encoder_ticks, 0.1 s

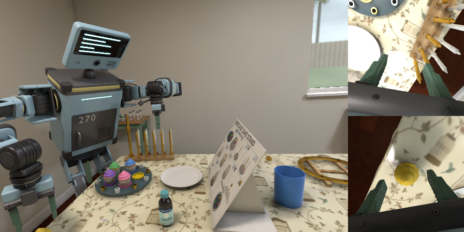R joints 112 62 -104 93 -91 74 -134, 502 -403 93, -1 1 -100, 26 97 1, 74. L joints 115 50 -83 124 94 -96 119, 404 203 231, 0 0 -100, -71 71 0, 66. Torso joints 429. Base. Camera 1138 -480 470, -66 73 -19, 75 66 -6
3321,2756,859,3108,1010,2888,523,74,3351,2619,1098,3462,3119,959,3406,66,429,0,0,2048

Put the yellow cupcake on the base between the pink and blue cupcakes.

3293,2738,857,3074,1005,2861,509,70,3351,2619,1098,3462,3119,959,3406,66,429,0,0,2048
